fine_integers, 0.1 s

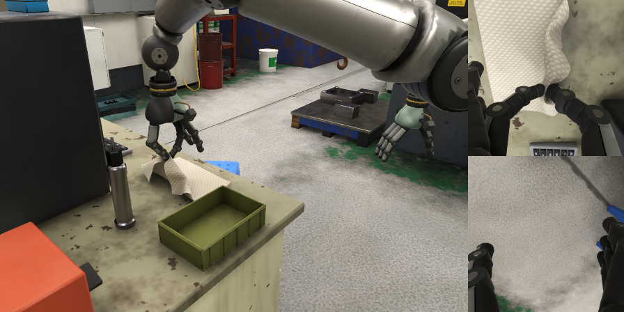R 485 12 707, 0 0 -100, 0 100 0, 126, tips 0 -75 145, 23 74 147, 0 74 147, -23 74 147. L 356 683 786, 0 0 -100, -65 76 0, 0, tips 0 10 144, 23 -79 145, 0 -8 145, -23 -86 142. Camera -414 580 1145, 90 -6 -43, -7 -100 0
48480,1151,70702,-11,-31395,31,12610,0,-7530,14509,2303,7362,14674,0,7362,14674,-2303,7362,14674,35580,68345,78632,-10882,29448,66,0,0,974,14423,2303,-7907,14493,0,-779,14498,-2303,-8557,14221

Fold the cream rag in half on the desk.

48472,1136,70729,-15,-31387,34,12610,0,-7528,14510,2303,7360,14675,0,7360,14675,-2303,7360,14675,35625,68271,78695,-10883,29441,28,0,0,226,14104,2303,-7892,14502,0,183,14084,-2303,-8890,13986
